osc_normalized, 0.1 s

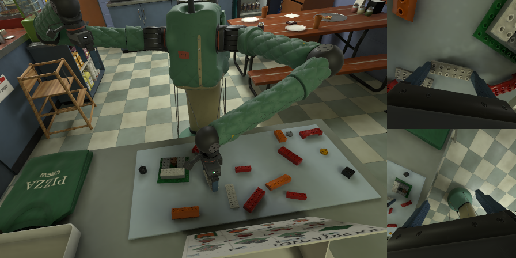R 577 -324 385, 0 0 -100, -52 -85 0, 110. L 820 196 32, 0 0 -100, -88 -47 0, 95. Base. Camera 1290 279 715, -72 -20 -66, -20 98 -8

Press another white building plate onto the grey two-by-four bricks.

[0.000, 0.000, 0.000, 0.000, 0.000, 0.000, -1.00, -0.007, -0.025, 0.042, 0.001, 0.000, 0.097, -0.54, 0.000, 0.000, 0.000]
